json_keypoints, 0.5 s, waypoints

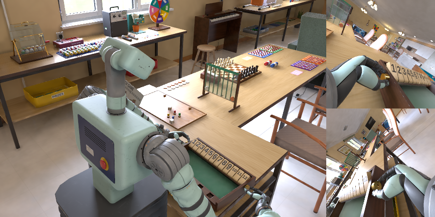R 478 -313 44, 10 99 0, 94 -10 -34, 13, tips 9 22 105, 13 56 105, 5 38 58. L 521 108 45, -10 -97 -21, -99 10 -1, 15, tips 12 -24 105, 20 -52 105, 5 -51 105. Base. Camera -421 -702 973, 59 63 -50, 73 -68 1
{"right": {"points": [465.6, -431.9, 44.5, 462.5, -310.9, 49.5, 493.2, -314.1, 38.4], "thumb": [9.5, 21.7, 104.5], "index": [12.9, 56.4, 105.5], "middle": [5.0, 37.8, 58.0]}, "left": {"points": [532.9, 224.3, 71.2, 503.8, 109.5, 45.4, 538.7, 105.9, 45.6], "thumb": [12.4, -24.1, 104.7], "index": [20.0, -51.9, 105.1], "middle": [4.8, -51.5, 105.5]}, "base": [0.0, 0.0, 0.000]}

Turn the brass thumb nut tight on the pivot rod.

{"right": {"points": [465.5, -431.9, 44.9, 465.1, -311.2, 48.8, 490.1, -313.8, 39.6], "thumb": [-3.9, 26.4, 104.7], "index": [27.5, 51.8, 105.5], "middle": [5.0, 37.7, 57.1]}, "left": {"points": [532.9, 224.7, 71.2, 511.1, 109.1, 45.4, 531.2, 107.1, 45.5], "thumb": [12.6, -37.9, 100.6], "index": [18.5, -45.1, 103.1], "middle": [5.4, -45.4, 102.6]}}
